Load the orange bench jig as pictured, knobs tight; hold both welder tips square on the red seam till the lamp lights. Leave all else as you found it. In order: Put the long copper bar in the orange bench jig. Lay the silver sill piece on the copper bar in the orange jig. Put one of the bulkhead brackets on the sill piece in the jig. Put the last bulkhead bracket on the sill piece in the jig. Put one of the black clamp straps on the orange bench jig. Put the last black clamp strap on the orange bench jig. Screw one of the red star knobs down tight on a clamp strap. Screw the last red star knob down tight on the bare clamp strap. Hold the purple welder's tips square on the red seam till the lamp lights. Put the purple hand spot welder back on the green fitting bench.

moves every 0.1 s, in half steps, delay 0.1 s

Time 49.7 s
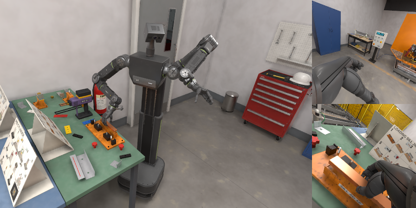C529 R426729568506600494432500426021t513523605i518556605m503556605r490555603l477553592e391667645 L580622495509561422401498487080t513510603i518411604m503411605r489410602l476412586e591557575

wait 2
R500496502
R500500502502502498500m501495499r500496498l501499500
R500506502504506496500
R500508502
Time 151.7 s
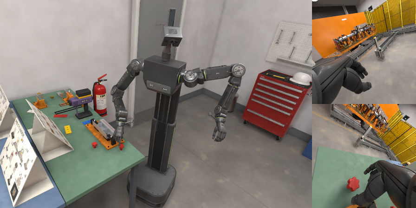C529 R459736522500600500494500400041t513502604i513576605m505536563r492534555l482533550e437681616 L617695505469591474479520596018t512476605i517445605m503446605r490445602l477444592e644593563

R504542500t500506500i500495500m500500499l500500499
R502526502t500501500i500499500l501500500
Rt500501500i500498500l501500500
Rt500506500i500493500m500500499r500500499l500500499
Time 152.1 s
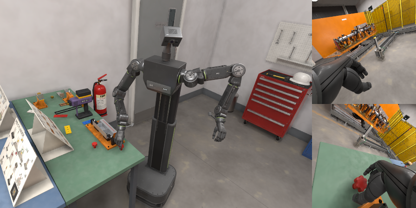C529 R459741522500600500494500400037t513505605i513574605m505536562r492534555l483533550e439682616 L617695505469591474479520596018t512476605i517445605m503446605r490445602l477444592e644593563

Rt499500500i500499500m500500501r500499500l499500500
Rt500505500i500495500m500500499r500500499l500500499
Rt500501500m500500501r500500501l500500501
Rt500503500i500496500
Rt500504500i500495500
Rt500504500i500495500
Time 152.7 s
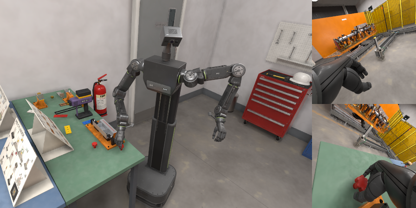C529 R459741522500600500494500400027t513511605i513565606m505536562r492534556l482533550e439682616 L617695505469591474479520596018t512476605i517445605m503446605r490445602l477444592e644593563

Rt500504500i500495500
Rt500504500i500495500
Rt500504500i500495500
Rt500504500i500494500
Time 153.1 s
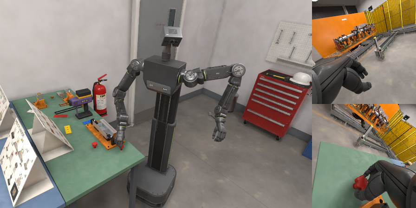C529 R459741522500600500494500400021t513515605i513560606m505536562r492534556l482533550e439682616 L617695505469591474479520596018t512476605i517445605m503446605r490445602l477444592e644593563

Rt500505500i500494500
Rt500505500i500499500
Rt500504499i500495499
Rt501508498i501491497m500500498r500500498l500500498
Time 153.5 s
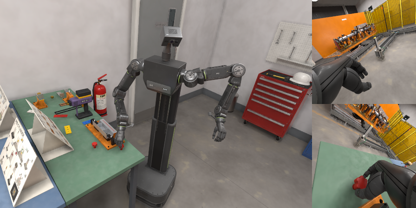C529 R459741522500600500494500400018t513517605i513559606m505536562r492534556l482533550e439682616 L617695505469591474479520596018t512476605i517445605m503446605r490445602l477444592e644593563

Rt501510497i502487496m500500497l501500498
R498492500t501511498r500500497
R498474500t501510498i501491498m500500497l501500498e486492498
R498456502t500507499i500495499m500500497r500500498
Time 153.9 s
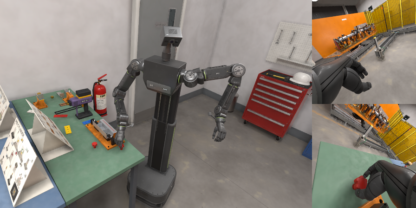C529 R459739522500600500494500400017t513517604i513557605m505536559r492534553l483533548e439682616 L617695505469591474479520596018t512476605i517445605m503446605r490445602l477444592e644593563

R500442502r500500498l500500498
R500440502t500506499m500500498r500500498l500500498
R498446502t500507499i500493499m500501498r499500498
R498460502t501509499i501491498l500501499
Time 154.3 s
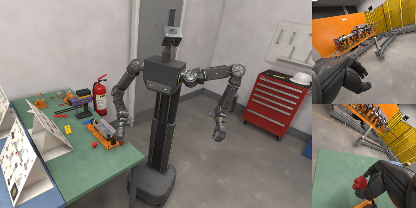C529 R459730522500600500494500400017t513517604i513557605m505537556r492534551l483533546e435680616 L617695505469591474479520596018t512476605i517445605m503446605r490445602l477444592e644593563

Rt501506499i501494499r500501499l500501499
Rr500501499
Rt500506499
hold
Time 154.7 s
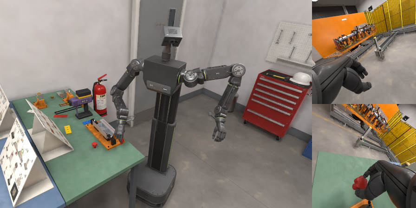C529 R459728522500600500494500400018t513517604i513557605m505537555r492535550l482534545e435680616 L617695505469591474479520596018t512476605i517445605m503446605r490445602l477444592e644593563

hold
R490478510502496500500
R478456518502492500500
R457428529504486500500
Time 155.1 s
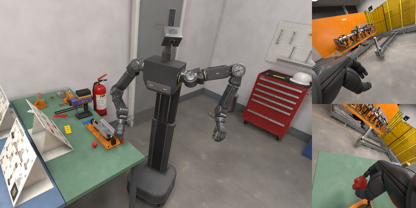C529 R458725523500600501496501400018t513517604i513557605m505537555r492535550l482534545e432678617 L617695505469591474479520596018t512476605i517445605m503446605r490445602l477444592e644593563

R441416541504482498500t500507499i500493498
R423422552504472498500t501509499i501491498r500501499
R415444558502466498500t501510499i501490498m500500499l500501499
R421488552498466500500t501511498i501489497m500500498r500501498
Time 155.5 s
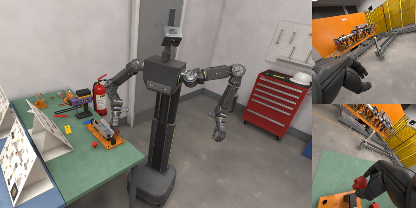C529 R445712532500600502513502401017t513517605i513557605m505537555r492535549l482535544e418664623 L617695505469591474479520596018t512476605i517445605m503446605r490445602l477444592e644593563

R439526541496472500500t501512498i502488497l500501499
R463548523496482500500t501513497l500500499
R482548512i502488497m500500499
R496532504
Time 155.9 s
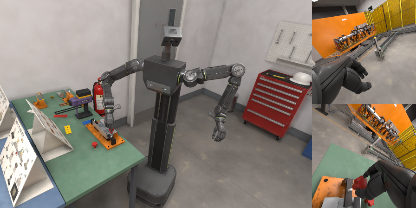C529 R438718536500600500523500403017t513518605i513557605m505537553r492536548l482535543e414657628 L617695505469591474479520596018t512476605i517445605m503446605r490445602l477444592e644593563

Rt501510498i501489497r500501499
Rt500506499i500493498
Rt500505499i500494499m500500501r500500501l500500501
Rm500500502
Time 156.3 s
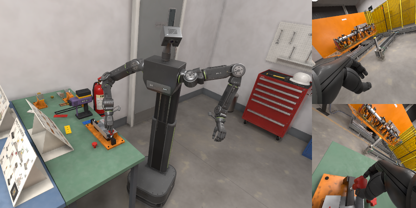C529 R438720536500600500523500403017t513517605i512557605m505537553r492536547l482535543e415658628 L617695505469591474479520596018t512476605i517445605m503446605r490445602l477444592e644593563

Rr500499502
R498504502500502502500m500500502l501499501
R498508500500506502500
R498512500
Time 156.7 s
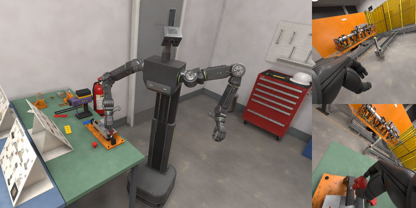C529 R438720536499600500522501403017t513517604i512557606m505537555r492535549l482534545e415658628 L617695505469591474479520596018t512476605i517445605m503446605r490445602l477444592e644593563

R498512502500504500500
R498514502
R500514502
R500514500
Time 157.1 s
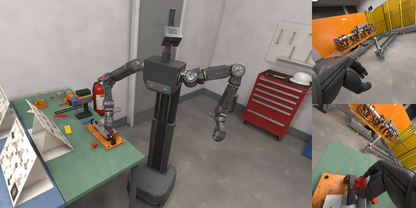C529 R438723536500600501521501402017t513517604i512557606m505537555r492535549l482534545e416660628 L617695505469591474479520596018t512476605i517445605m503446605r490445602l477444592e644593563

R500514502
R498512502
hold
Rt499506499i501493498m500500501r500500501
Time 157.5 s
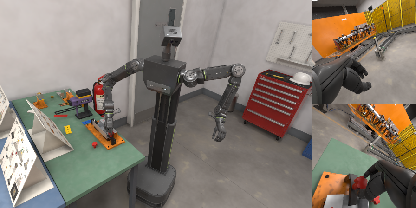C529 R438725536500600500521500402017t513517604i512557606m505537555r492535549l482534545e416660628 L617695505469591474479520596018t512476605i517445605m503446605r490445602l477444592e644593563

R498502502t499507499i501492498
Rt499509499i501490498m500500499r500500499
Rt500510498i502489497l500501499
Rt499506499i501493499
R498502504t500501500i500499500m500500501r500500501l500499500
R498502510t500499500i500501500l500499501
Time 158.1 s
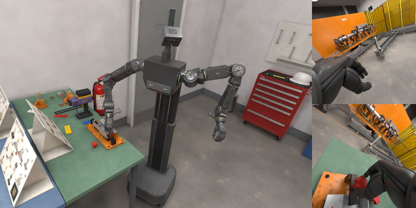C529 R438725536499600500521501402017t513518604i512558606m505537555r492535549l482534544e417660628 L617695505469591474479520596018t512476605i517445605m503446605r490445602l477444592e644593563

R496502520t500498500i500501500
R493500526t500497500i500501500
R493500528t500496500i500500499
R489502526t500493500i500503499m500500502r500500501l500500501
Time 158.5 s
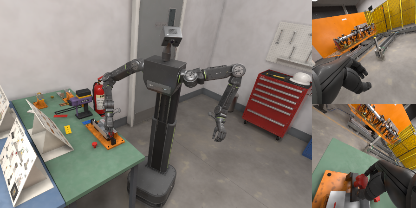C529 R438725538499600500521500402025t513515605i512568606m505537556r492535550l482534545e416658630 L617695505469591474479520596018t512476605i517445605m503446605r490445602l477444592e644593563

R473502523t500489500i501506499m500499504r500499503l501499502
R461502523t500486500i501508499m500500505r500498503l501499502
R459502531t500491500i501505500m500500504r500498503l501499502
R471500541r500499502
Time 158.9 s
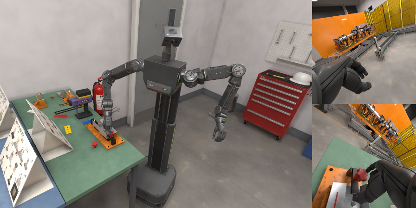C529 R433725542500600500521500402045t513502605i513582604m505537561r492533553l483532547e414654632 L617695505469591474479520596018t512476605i517445605m503446605r490445602l477444592e644593563

R491500548i499497501l500500502
R513500548i500493501m500500501r500500501
R533500537i501491502
R548500523i503490502r500501501l500500501
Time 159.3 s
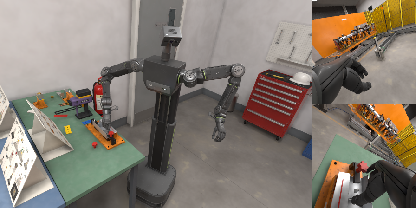C529 R432725549499600500520500402044t513501605i510580604m505537562r492533554l482532549e413649637 L616695505469591474479520596018t512476605i517445605m503446605r490445602l477444592e644593563

R554500499i504494501
R546500479
R531500461i503501500
R509500452i502505500
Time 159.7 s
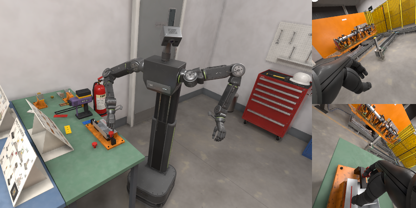C529 R441725547499600500520501402039t513501605i514570606m505537562r492534555l482532550e416654636 L617695506469591474479520596018t512476605i517445605m503446605r490445602l477444592e644593563

R485500454i501507500
R467500463i500508500
R450500481500502500500i499508499
R448500501i498505499
